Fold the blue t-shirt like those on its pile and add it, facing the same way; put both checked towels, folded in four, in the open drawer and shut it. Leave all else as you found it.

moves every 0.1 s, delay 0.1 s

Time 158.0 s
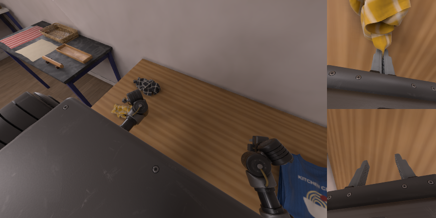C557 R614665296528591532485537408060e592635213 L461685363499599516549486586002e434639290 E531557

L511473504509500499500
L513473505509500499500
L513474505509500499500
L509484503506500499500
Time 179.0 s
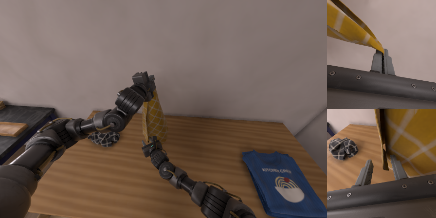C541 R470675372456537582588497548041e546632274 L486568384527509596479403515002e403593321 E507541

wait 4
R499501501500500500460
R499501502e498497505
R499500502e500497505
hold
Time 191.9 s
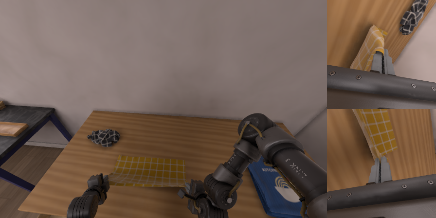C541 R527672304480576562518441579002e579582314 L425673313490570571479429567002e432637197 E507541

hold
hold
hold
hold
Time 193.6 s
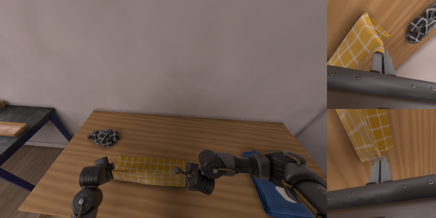C541 R528676323490587548513453587002e598606296 L425677331494585553458450576002e432647228 E507541

R502517520493500497500 L501515520491494496500
R501518520494500497500 L499518519491494496500
R501518519494500497500 L501518518492494495500
R503517518494500497500 L502516517492494495500
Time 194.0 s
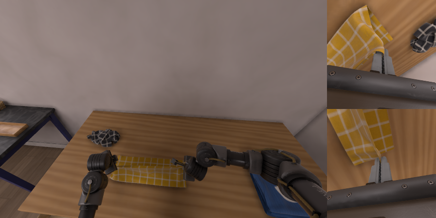C541 R529685333495592538511463592002e594606298 L426685341496592538446466577002e434648243 E507541

R503516517494500498500 L502514516492495497500
R501515516494500499500 L501514514493495499500
R500514515495500499500 L499514514493494499500
R500514514495500499500 L499514514493494499500
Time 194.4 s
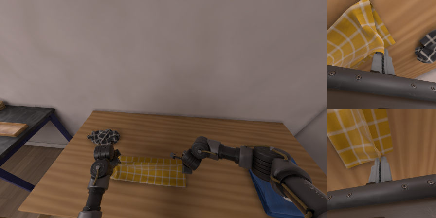C541 R529692340497595530511471595002e588605300 L426692348496596527439476576002e432647255 E507541

R501514513495499499500 L501514513494494499500
R501514513495499500500 L501514512494494499500
R501513512495500500500 L501513511494495499500
R501512511495500499500 L501512510493495499500
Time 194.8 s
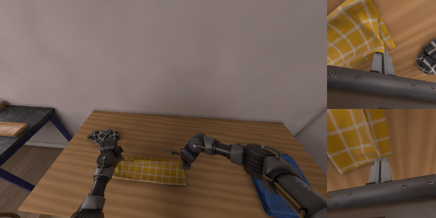C541 R530698345498597523510477597002e581605302 L426698352496598519433483572002e432645266 E507541

R501512511496500499500 L500512510494494498500
R500512511497500499500 L500512510496494498500
R500511509498500500500 L501511509497494498500
R501510509498500500500 L501510508497494499500
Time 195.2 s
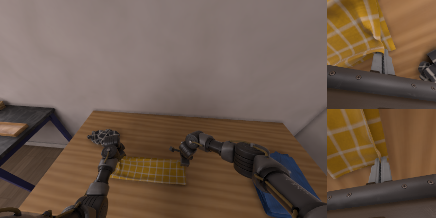C541 R530703350499599517509483598002e573606303 L427703357497599510426491567002e434642275 E507541

R501510508498500500500 L501509507497494499500
R500509507498500500500 L500509506497494498500
R500506504 L500506504498496499500
hold
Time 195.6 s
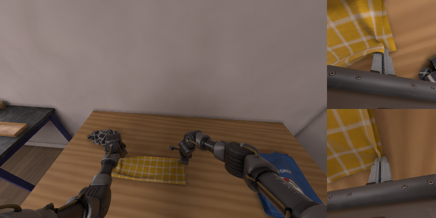C541 R530707353499599514509486599002e565606304 L427707360499600505421496561002e435639281 E507541

R500500500 L500500500500500500500
hold
L501499500
hold
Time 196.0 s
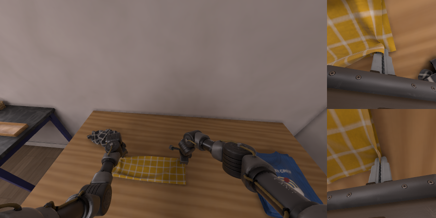C541 R530707354499599514509486599002e565606304 L427707360498600505420496560002e434639282 E507541

hold
R500500499500500500524 L500500499500500500524
hold
hold
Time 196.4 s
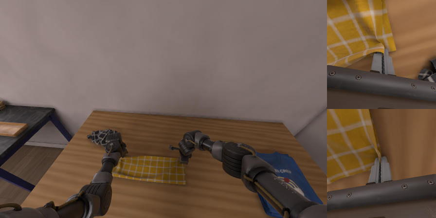C541 R530708354499599515509486599019e565606304 L427707360498600505420496560013e435639281 E507541

hold
hold
hold
hold
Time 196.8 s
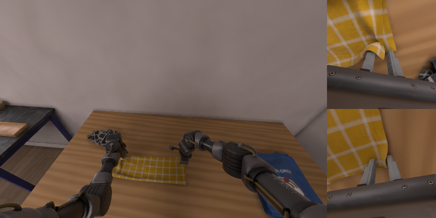C541 R530708353499599514509486599026e565606304 L427707360499600505420496560026e435639281 E507541

hold
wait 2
R501487502500500500504 L498486503500500500504
R502475504500500500508 L497474505500500500508
R503472504 L497473505
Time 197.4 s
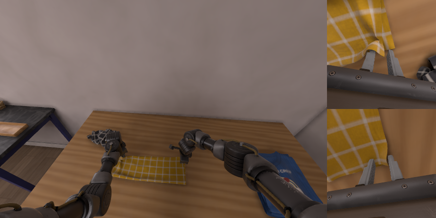C541 R531701355499599515509486599034e569604305 L426700361499600505420496560034e434639282 E507541

R504478502500501500500 L497479503500501500500
R504484501500505501500 L496486501500508501500
R504489499501510502504 L496492499500514501505
R506491496502512502500 L496495498500516501500
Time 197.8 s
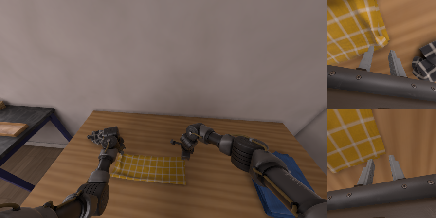C541 R533694354499599516520485597038e575601306 L424695362498600506430495571039e432639281 E507541

R507492495502513502500e517499498 L496495497500517501500
R509493494501513502500 L495495495500517501500
R510493493501512502503 L495496494500517502504
R510494491502512502500 L495496494500517502500
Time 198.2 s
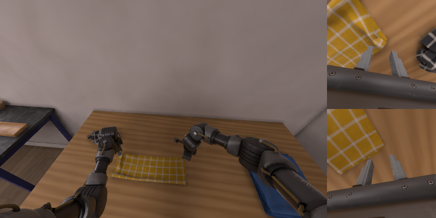C541 R536691352499598518536483592041e582601304 L423693360497600506448493585043e430640279 E507541

R511495491502512502500 L495497494500517501503
R512495490501512502500 L495497493499517501500
R512496489501513502504 L495497492500517501500
R512496489502513502500 L495497492500517501500
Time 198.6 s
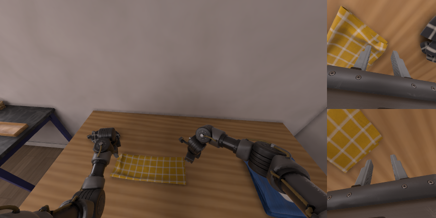C541 R541689348500598521553482583045e590604301 L420691357497600507472493596046e429641276 E507541

R512496489502512502500 L496498492500517502505
R512496488502512502500 L496498493500517502500
R513497488502512502503 L496499494500517501500
R512497489501512503500 L497499494500517501500
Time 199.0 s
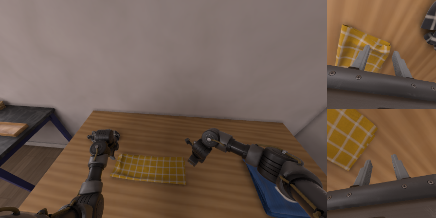C541 R546687343501597524569482570048e598606296 L418691354497600508498492600051e429642273 E507541

R512497490501512503500 L498499494500517501505
R511497491502513502500 L498499495500517501500
R510497491502513502500 L499500496500517501500
R510497491502512502500 L499500496499517501500
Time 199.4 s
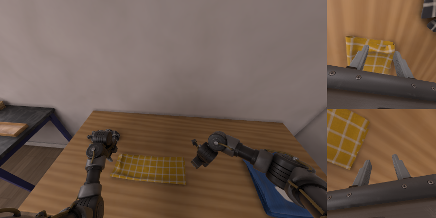C541 R551686338502596526582483555048e603608291 L418690352497600509525492597056e430643271 E507541

R509497492502512503503 L500500497499517501500
R509498492502513504500 L500500497499518501500
R509497492502513504500 L500501497499518501500
R509497492502513503500 L499501497498518500500
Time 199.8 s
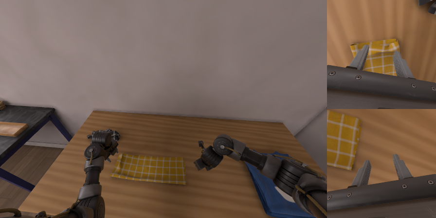C541 R555684335502596529591486538051e608609287 L418691350498600508550494586056e431643271 E507541

R508497492502513503500e509500494 L499501497498518500500
R509497493502513504500e511495496 L500501498499518500500
R509497493502513504500e511493497 L500501498499518500500
R509497492502513503500e509496496 L500501497499518501500e503498505
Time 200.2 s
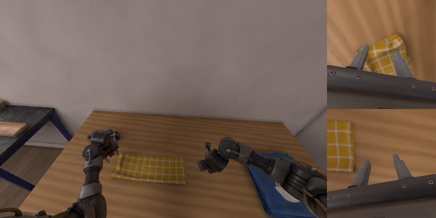C541 R560683331504595532598491516051e613608284 L417691349500600506575496567056e432643272 E507541

R508498492502513503500 L500502497499518501500
R508498492502513504500 L500503497499518500500
R508497492502513504500 L499503497498517500500
R509498492502513503500 L500502498498518501500
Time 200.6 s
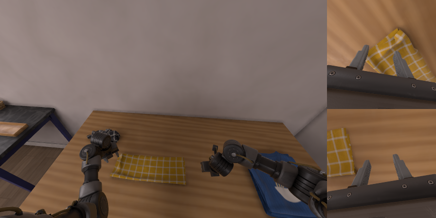C541 R563682328505594534600496495051e616609281 L417692348500600503590498544056e433642274 E507541

R508499493502513503500 L500503499499518501500
R508498493502513503500 L499504498499518500500
R508498492502513504500 L499503498499518500500
R508499492502513504500 L500503499499518500500
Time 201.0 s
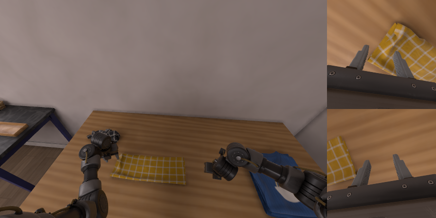C541 R567681324507593536597502475051e619610277 L417694347500600502599499517056e432642275 E507541

R508499493502513503500 L500504499499518500500
R508499493502513503500 L500505499499518500500
R507499494502512503500 L500505499499516501500
R504499496501507502500 L500503499499510501500
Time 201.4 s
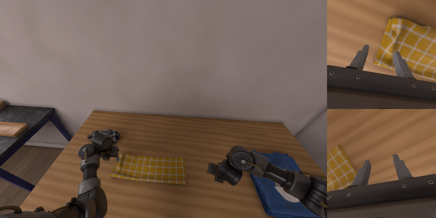C541 R570681322509592537591507459051e621611274 L417696347500600501600500494056e431641276 E507541

hold
hold
hold
L505510501500500498500
L509521500500500497500
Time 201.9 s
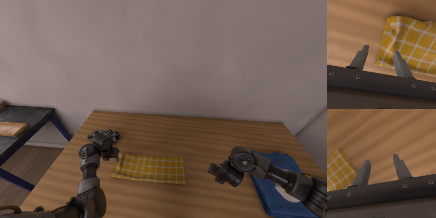C541 R570681321509593537590508458051e621611273 L417696347500600500600500491056e429641276 E507541

L508523499500500497500
L506518499500500497500
L504514500500500497500
L502511500
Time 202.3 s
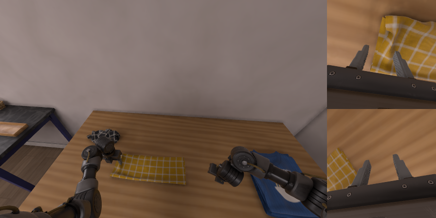C541 R570680321509593537590508458051e621611273 L421705347505600500599495491056e426641276 E507541

L500509500500500500500
L499508499
L500505500
L500503500
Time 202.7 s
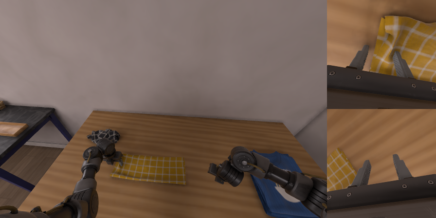C541 R570680321509593537590508458051e621611273 L421710347505600499599495491056e423641276 E507541

hold
L500500500
hold
hold
L503500500500500500493
